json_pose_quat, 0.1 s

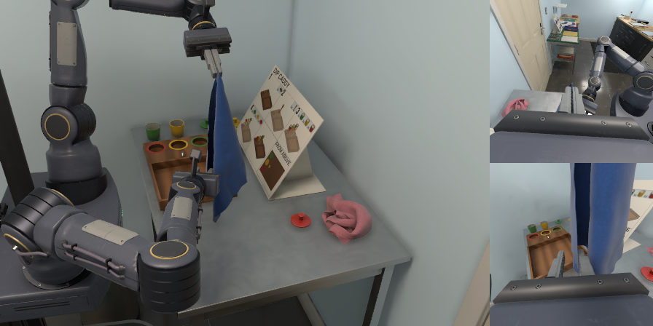R 404 70 181, 28 91 -32, 95 -30 0, 26. L 445 96 455, 13 -88 -45, -99 -14 0, 2. Base. Camera 323 -946 900, 15 81 -56, 98 -17 2
{"right": {"position": [0.404, 0.070, 0.181], "rotation": [0.345, -0.653, -0.481, -0.472], "gripper": 0.026}, "left": {"position": [0.445, 0.096, 0.455], "rotation": [0.342, 0.644, -0.559, 0.395], "gripper": 0.002}, "base": [0.000, 0.000, 0.000]}

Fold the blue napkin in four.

{"right": {"position": [0.405, 0.070, 0.181], "gripper": 0.000}, "left": {"rotation": [0.342, 0.644, -0.558, 0.395], "gripper": 0.000}}
